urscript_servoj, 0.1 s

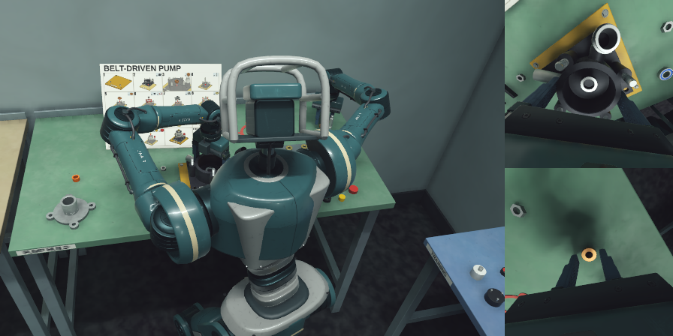R joints 102 69 -122 59 -76 74 37, 452 -600 33, 0 -1 -100, -77 -64 0, 39. L joints 104 3 -107 92 -76 74 20, 398 -61 84, 0 0 -100, -91 -42 0, 104. Torso joints 350. Base. Camera -550 465 1082, 59 -44 -68, -54 -84 7
servoj([1.7725, 1.2126, -2.1355, 1.0382, -1.3185, 1.2834, 0.6435]) # right
rq_move(165) # right
servoj([1.8118, 0.0463, -1.8737, 1.6035, -1.3309, 1.2835, 0.3515]) # left
rq_move(14) # left
set_torso([0.350])
set_base([0.000, 0.000, 0.0000])

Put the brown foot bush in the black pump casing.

servoj([1.7572, 1.2099, -2.1348, 1.0341, -1.3130, 1.2692, 0.6410]) # right
servoj([1.8111, 0.0485, -1.8737, 1.6082, -1.3362, 1.2797, 0.3551]) # left
rq_move(40) # left
set_base([0.000, 0.000, 0.0001])
